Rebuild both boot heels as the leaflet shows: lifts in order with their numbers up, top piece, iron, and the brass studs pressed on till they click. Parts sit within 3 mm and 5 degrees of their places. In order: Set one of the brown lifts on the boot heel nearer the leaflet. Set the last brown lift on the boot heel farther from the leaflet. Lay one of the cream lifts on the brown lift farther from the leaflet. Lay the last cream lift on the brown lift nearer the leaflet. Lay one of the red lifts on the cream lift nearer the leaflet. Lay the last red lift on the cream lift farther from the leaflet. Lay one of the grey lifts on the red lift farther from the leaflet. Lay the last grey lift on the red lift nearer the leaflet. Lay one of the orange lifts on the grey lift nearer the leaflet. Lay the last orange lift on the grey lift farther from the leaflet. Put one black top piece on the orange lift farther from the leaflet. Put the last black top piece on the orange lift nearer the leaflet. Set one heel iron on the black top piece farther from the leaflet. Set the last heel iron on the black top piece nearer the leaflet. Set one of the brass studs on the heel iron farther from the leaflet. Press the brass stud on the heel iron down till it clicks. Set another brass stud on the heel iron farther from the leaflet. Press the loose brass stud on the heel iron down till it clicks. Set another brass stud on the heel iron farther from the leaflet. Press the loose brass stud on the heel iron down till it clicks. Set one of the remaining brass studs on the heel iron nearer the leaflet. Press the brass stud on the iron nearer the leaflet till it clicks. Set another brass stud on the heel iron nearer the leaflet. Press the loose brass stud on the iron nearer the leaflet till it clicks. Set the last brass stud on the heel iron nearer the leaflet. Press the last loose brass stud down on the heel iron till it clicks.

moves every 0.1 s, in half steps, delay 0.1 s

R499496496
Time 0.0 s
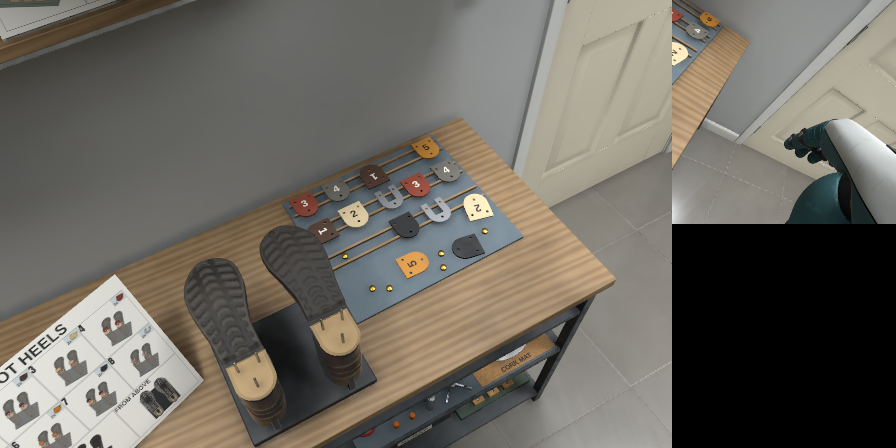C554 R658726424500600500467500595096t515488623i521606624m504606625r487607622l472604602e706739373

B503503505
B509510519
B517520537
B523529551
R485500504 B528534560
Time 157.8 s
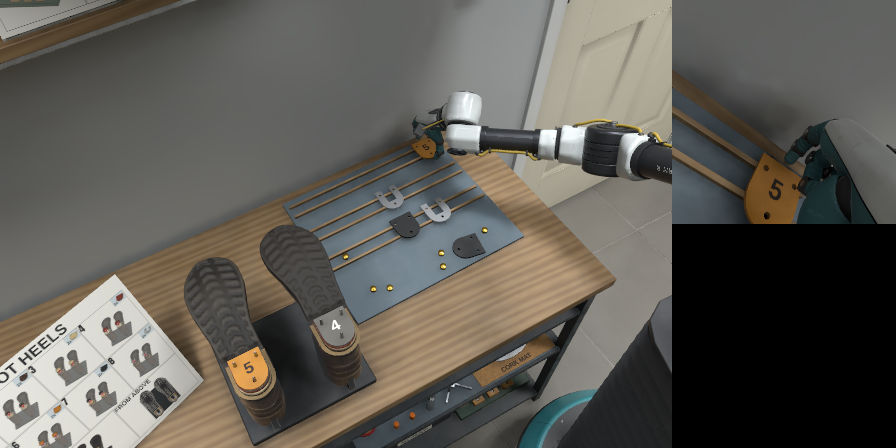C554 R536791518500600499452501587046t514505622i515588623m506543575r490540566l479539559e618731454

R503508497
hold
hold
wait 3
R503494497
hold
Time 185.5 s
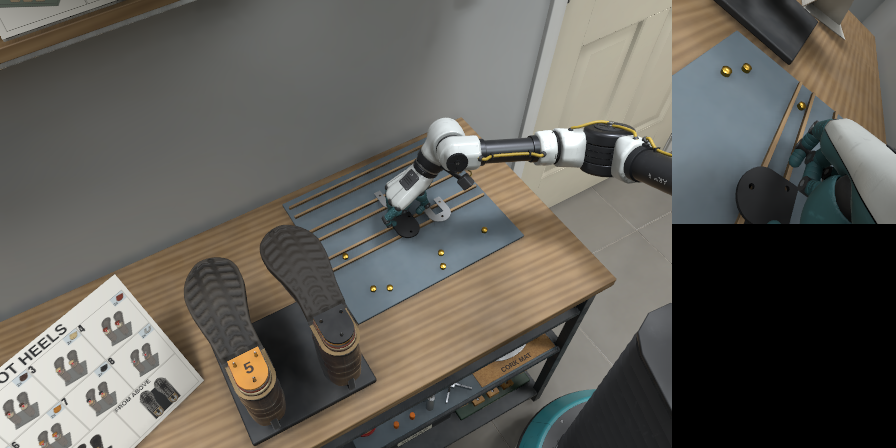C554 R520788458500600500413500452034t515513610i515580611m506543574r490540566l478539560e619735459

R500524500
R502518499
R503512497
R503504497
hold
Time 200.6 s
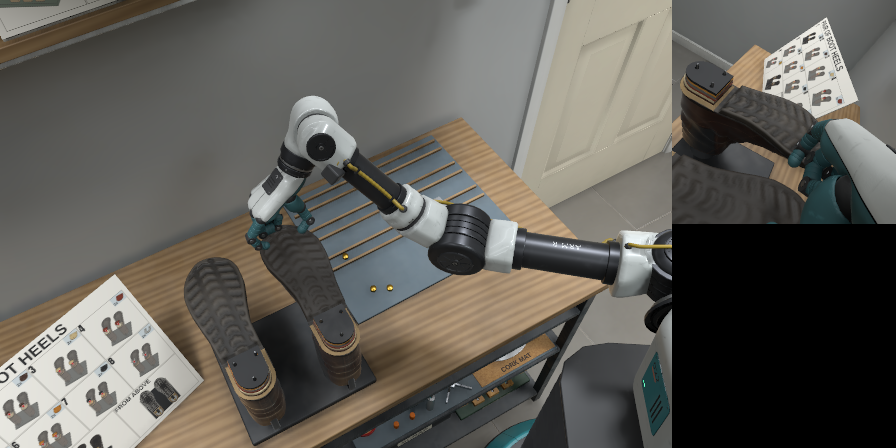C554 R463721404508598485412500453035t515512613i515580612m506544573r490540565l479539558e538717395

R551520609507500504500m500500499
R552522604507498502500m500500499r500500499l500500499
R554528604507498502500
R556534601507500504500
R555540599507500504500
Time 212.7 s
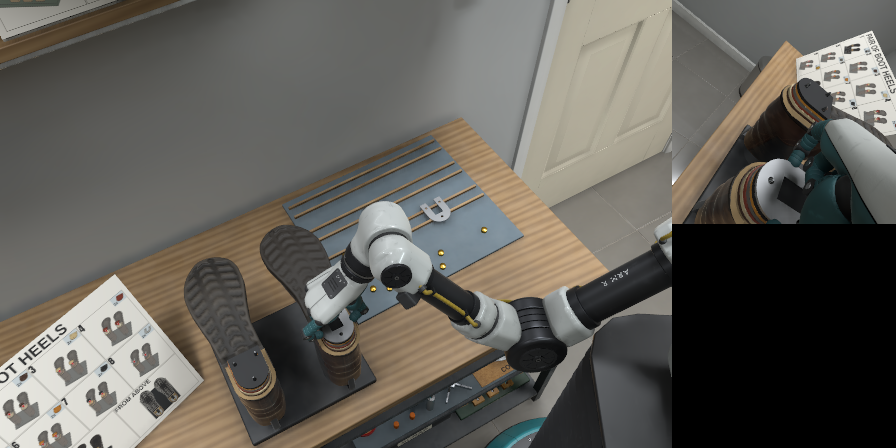C554 R484737366499600501412500453034t515514611i516579611m507545563r490543556l478541551e564735359

R501492498t500499503i500502504
R501488498t500497506i500504507
R501480498t500493511i500508512m500499503r500499502l500499502
R501474498t499492510i500508510m500499506r500496503l500499504
R501470498t500494506i500505505r500499505l500499503
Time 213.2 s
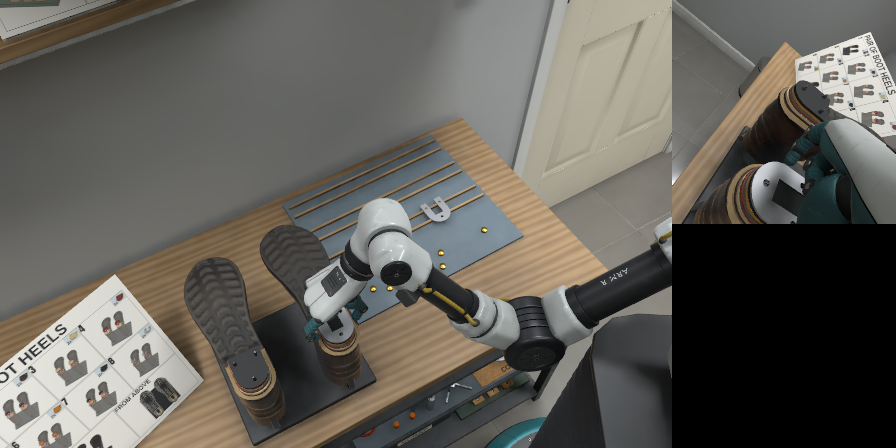C554 R484735366499600501412500453045t515507621i515588623m507545564r490542557l478541552e563735359

R501468498t501499501m500500506r500499503l501498503
R501474498t502499500m500500505r500501505l501498503
R503482497t500499500m500499505l501499503
Rr500501503
Rr500500502l500500502
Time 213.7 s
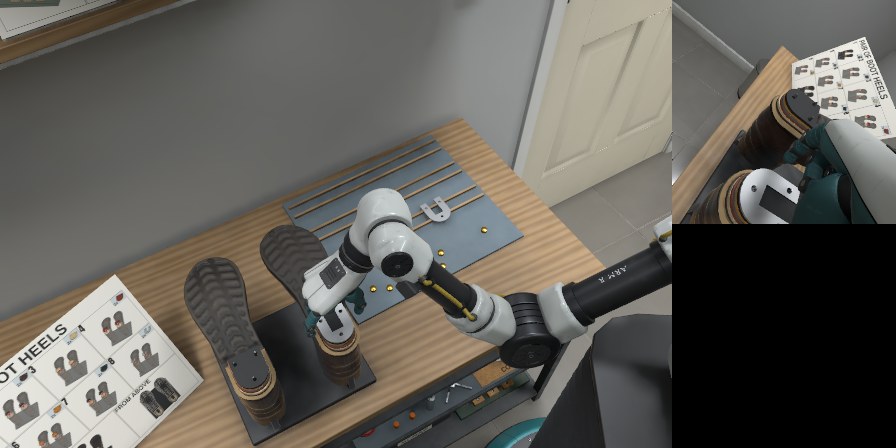C554 R484729366499600501412500453050t516503625i515591626m507544573r490541564l479539558e560732360

hold
Rr500499501
Rr500499501
R501490498
R501476498e499478502
R501460498e503460503
R501452498e505450503
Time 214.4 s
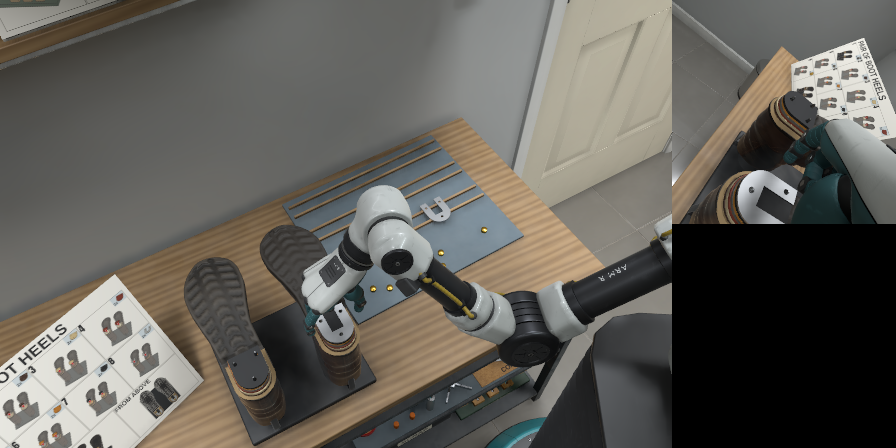C554 R484726366500600501412500453050t515502625i515591626m507543574r490540566l478538559e560730360

R503466497e505462503
R501482498e503478503
hold
R502500499
hold
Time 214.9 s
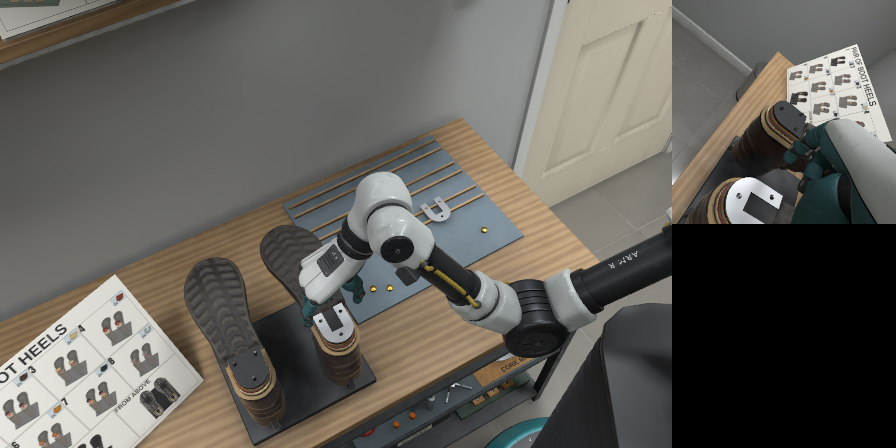C554 R483721366500600501412500453050t515502625i515591626m507543574r490540566l478538559e561722360

hold
hold
R516498523t500502499i500496495
R533502553t501507493i500490485
R549512584t500509487i500496492
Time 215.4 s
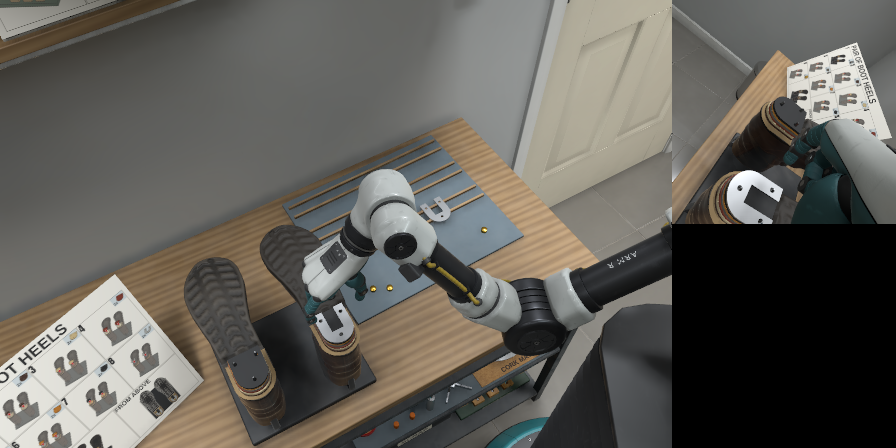C554 R485721369499600502412500453046t515504624i515586622m507543574r490540566l478538559e561723361

R557520601499500498500t500503493i500497492
R560530608t499502493
R558536609t500501499i500498498l500501500
R557544605t500501499m500500499r500500499l500501499
R556550603t500501498i500500499m499500500r499500500l501500500
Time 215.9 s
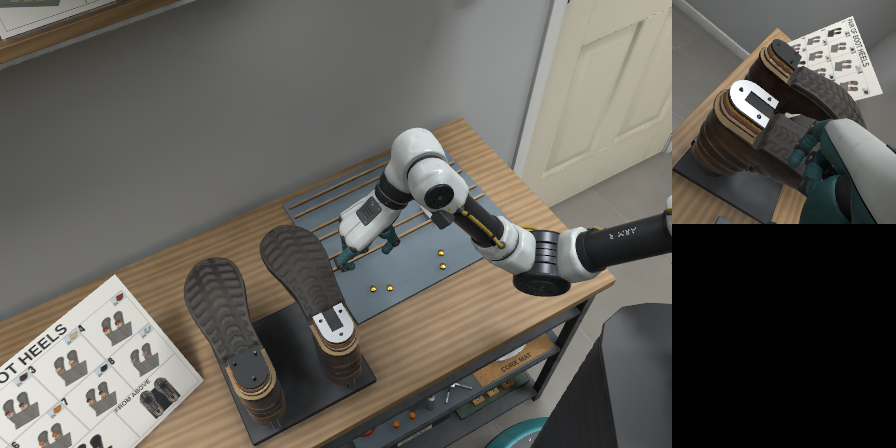C554 R499729396500600502412501453035t515512613i515581612m507543574r490540566l478539559e574733391

R556558601
R553560598m500500501r500500501
R551566598t500500499
R548570597498498501500t500500499
R547572593
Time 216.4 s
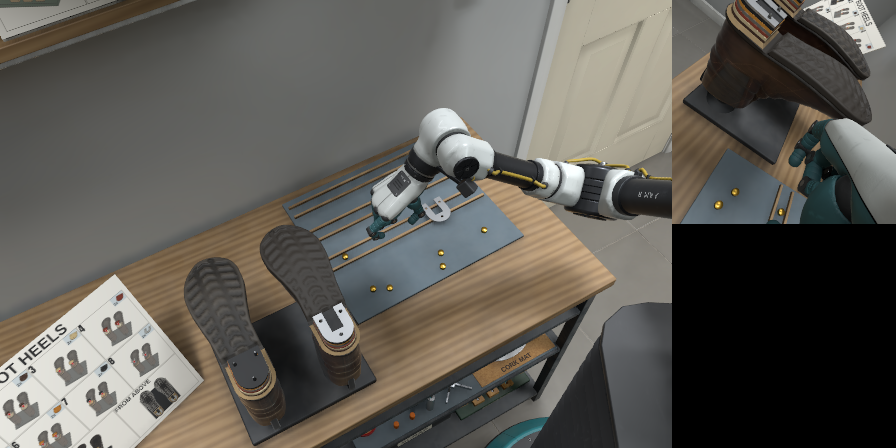C554 R513746423500600501412501453034t515513611i515581611m506543574r490540566l479539559e604728426

R547574593
R546576589
R546580589
R548582587
R550582586
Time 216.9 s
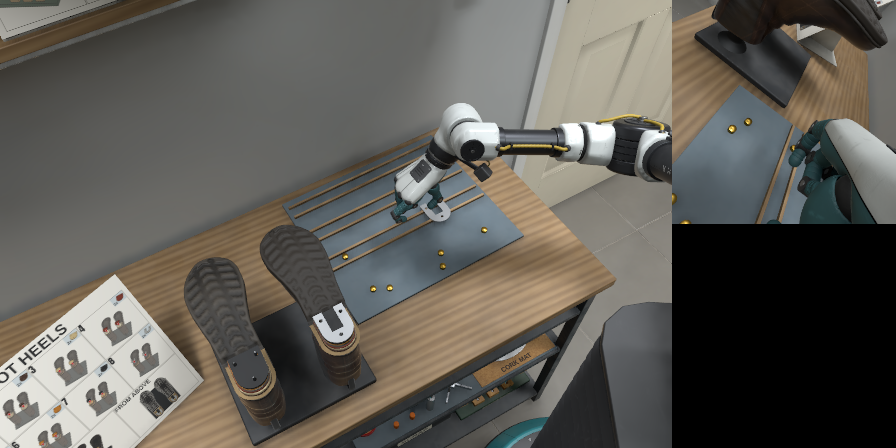C554 R525767447500600500412500452034t515513610i515581611m506543575r490540566l479539559e622715441

R550576580
R552570573
R548552556
R539532537500498500500
R524512519
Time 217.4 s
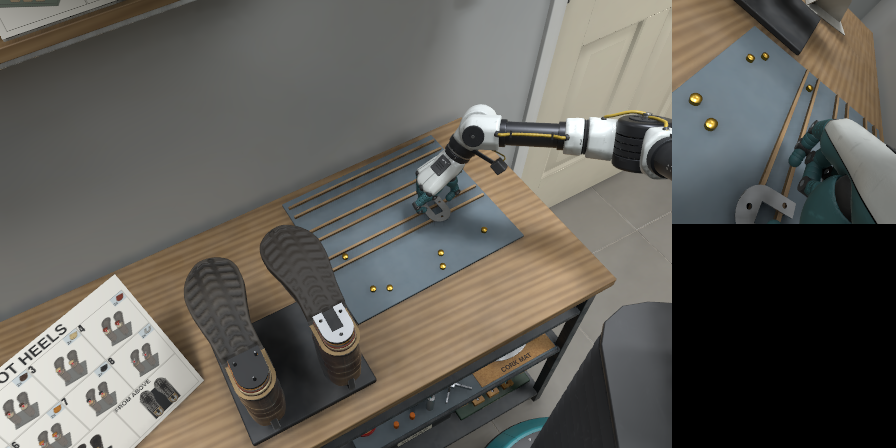C554 R538785466500600500412500452034t515513610i515581611m506543575r490540566l479539559e624714442

R512502507
R504498499
hold
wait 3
R499494496
hold
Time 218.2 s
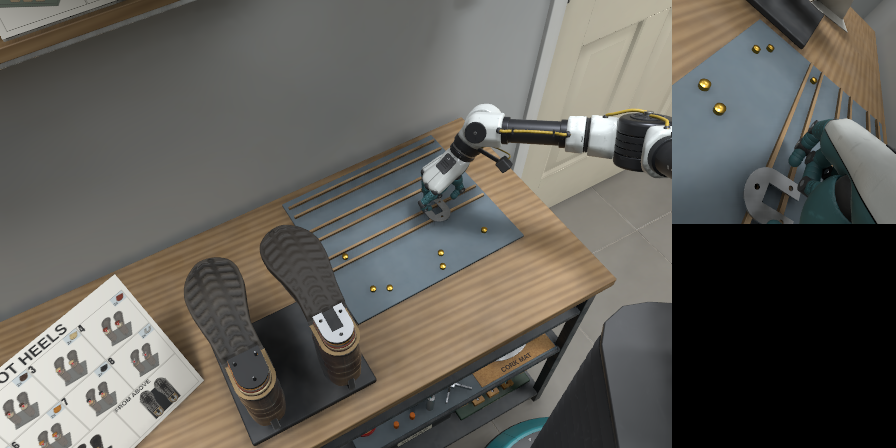C554 R540786468500600500413500452034t515513610i515581611m506543575r490540566l479539559e625713442

R499496498
hold
hold
hold
R498514499
R494530500499498498500
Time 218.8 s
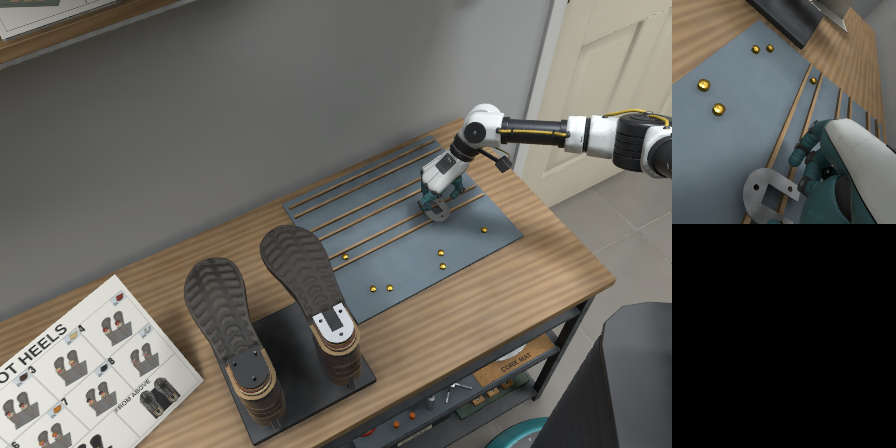C554 R540787468500600500413500452034t515513610i515581611m506543575r490540566l479539559e624713442

R495536497
R495526497
R499520498
R501512498
R503506497
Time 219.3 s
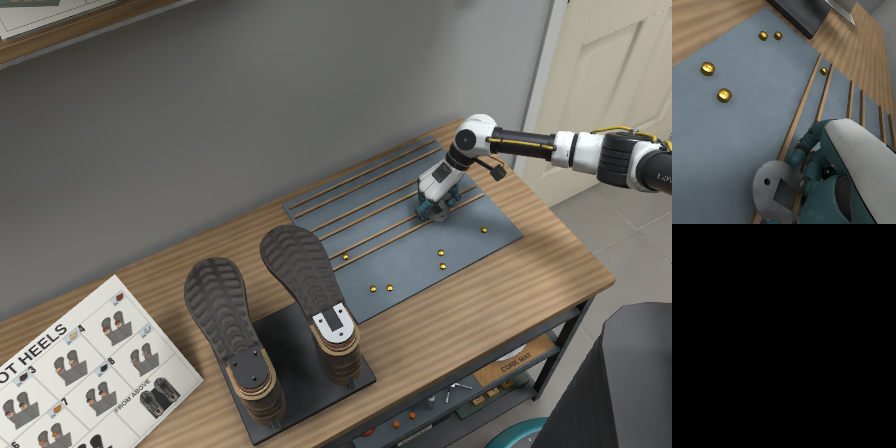C554 R539795468501600499413501451034t515513610i515581611m506543575r490540566l479539559e618720437

R501500498
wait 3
Rt500503500i500497500
Rt500508499i501492498m500500498r500500498l500501498
Rt501513498i502487497m500500497r500500497l500500497
Rt501514498i502486497m500500497r500500497l501500497
Ri502486497m500500497r500500497l501500497
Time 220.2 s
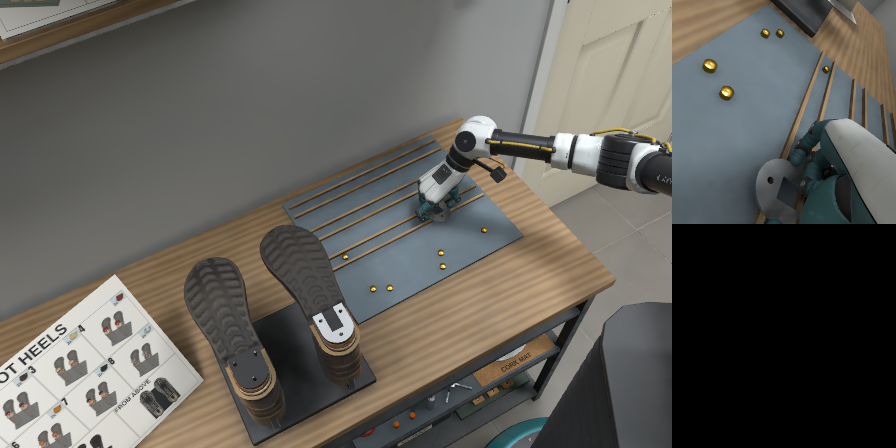C554 R539795468501600500413501451033t515514610i516580610m506543573r490540564l479539558e618720437

R501494498m500500497r500500497
R501490498m500500497r500500497l500500498
R501486498m500500497r500500497l500500498
R501484498t501512498i501489497m500500497l500501498
R499476498t501508498i500493498m500500497r500501498
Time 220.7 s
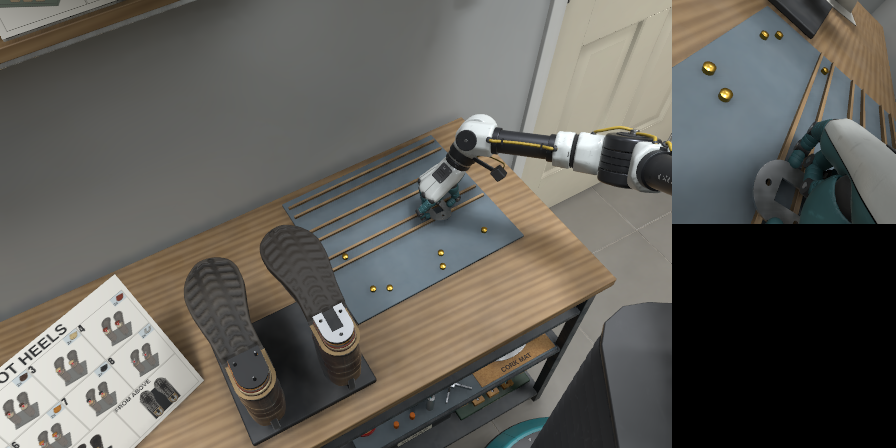C554 R539794468501600500413501451031t515515610i516578610m506543568r490540560l479539554e619720437

R499470498
R499470496
R501476496t500510498i501491498m500501499r499502499l500501500
R501484498
Rt501512498i502490498l500501499
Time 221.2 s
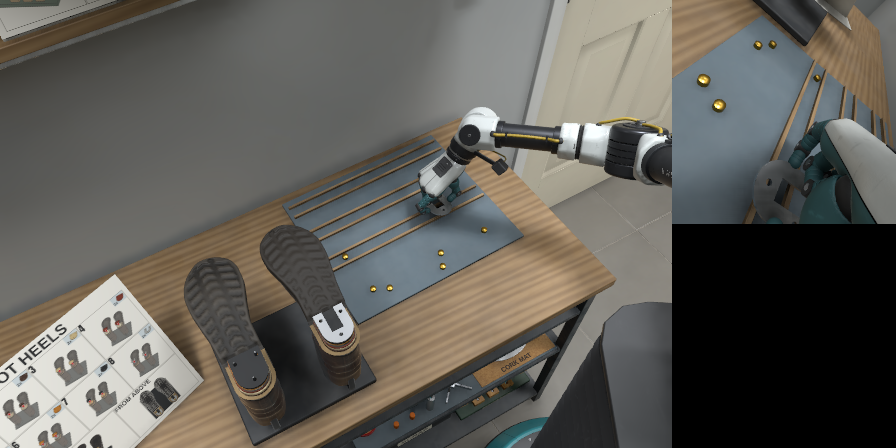C554 R539789468501600500413501451031t515515610i516578610m506544565r490541558l479541553e622716440

Ri502489497r500501499
hold
Rt501513497i501488497m500501499
B503501505
B512505517
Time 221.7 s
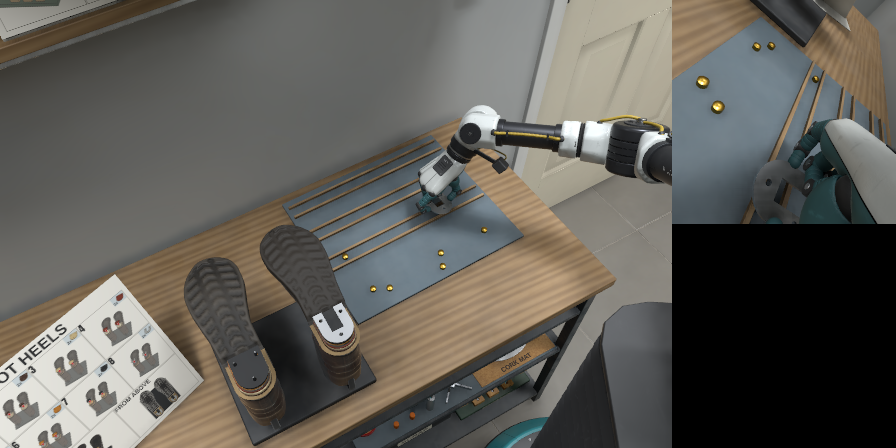C554 R539788468501600500413501451032t515515610i516578610m506545564r490543557l478542552e622716440

B523510532
R490498494 B529513541
B528512540
B519508527
hold
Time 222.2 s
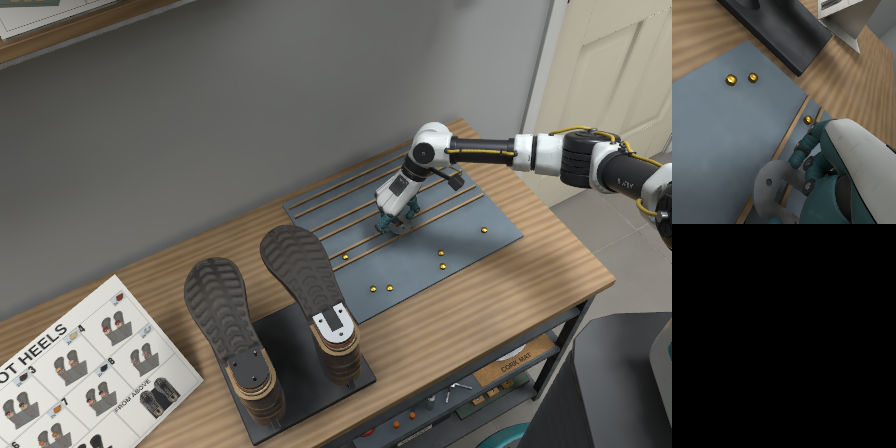C554 R511788453501600500419501441032t515515610i516577610m506545563r490543557l478542552e597716435

hold
hold
hold
hold
hold
